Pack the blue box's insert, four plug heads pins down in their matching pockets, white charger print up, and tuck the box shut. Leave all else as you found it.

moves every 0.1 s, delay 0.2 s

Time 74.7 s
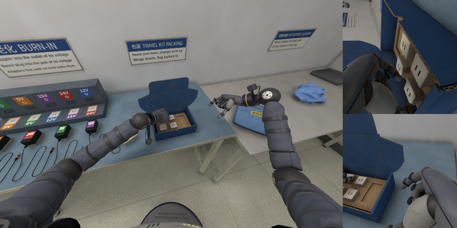C546 R557605360435574483474500597051t515502625i515592626m507543574r490541566l479539560e599610276 L484626367483571569403500476030t516485624i516424626m506456566r490458558l478459552e405608287 E501546

L500482500m500500504r500500502l500501504
L500493500m500500503r500500502l500500503
Lr500500502
Lt499500500r500500502l501500502
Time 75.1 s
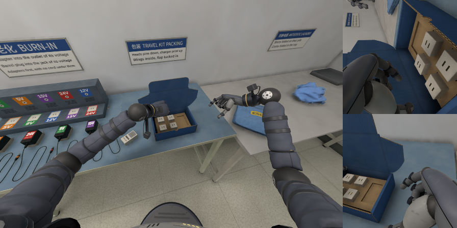C546 R557605360435574483474500597051t515502625i515592626m507543574r490541566l479539560e599610276 L484616367483571569403500476028t516483624i515424626m506456573r490459562l478461558e405605290 E501546

L499500499t499504500i500496500r500500502
L492501495499504499500t499512500i500487500
L484503491497509499500t500519500i500481500r500501501
L475504487495514499500r500501501
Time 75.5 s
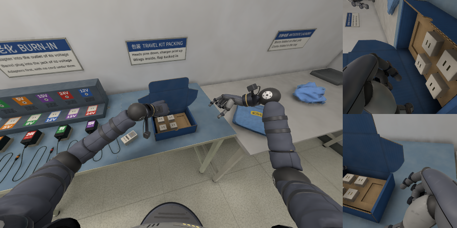C546 R557605360435574483474500597051t515502625i515592626m507543574r490541566l479539560e599610276 L483616366485571569402501478035t515488624i515418626m506456574r490459565l479461560e403604289 E501546

L471503484494517498500
L468502482495519498500
L468502482495519498500
L468501482496519498500
